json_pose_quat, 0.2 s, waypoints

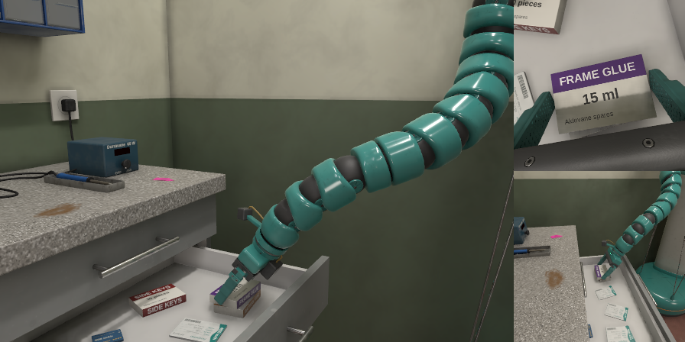R 627 -273 40, 41 -41 -81, -71 -71 0, 104. Camera 813 537 449, -27 -94 -19, -96 28 0
{"arm": {"position": [0.627, -0.273, 0.040], "rotation": [0.118, 0.879, -0.364, 0.284], "gripper": 0.104}}

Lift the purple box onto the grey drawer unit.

{"arm": {"gripper": 0.101}}
